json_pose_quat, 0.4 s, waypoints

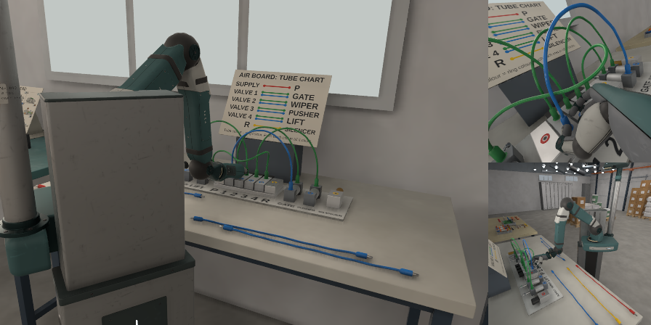R 317 -505 63, 79 -39 -46, -45 -90 0, 11, tips 17 29 106, 17 65 108, 6 44 65. Base. Camera -801 168 502, 80 -52 -29, -53 -84 4
{"arm": {"position": [0.317, -0.505, 0.063], "rotation": [0.118, 0.833, -0.196, 0.505], "gripper": 0.011, "thumb": [0.017, 0.029, 0.106], "index": [0.017, 0.065, 0.108], "middle": [0.006, 0.044, 0.065]}, "base": [0.000, 0.000, 0.000]}

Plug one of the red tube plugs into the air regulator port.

{"arm": {"position": [0.288, -0.476, 0.081], "rotation": [0.093, 0.842, -0.226, 0.482], "gripper": 0.010, "thumb": [0.018, 0.029, 0.107], "index": [0.018, 0.065, 0.108], "middle": [0.006, 0.043, 0.073]}}
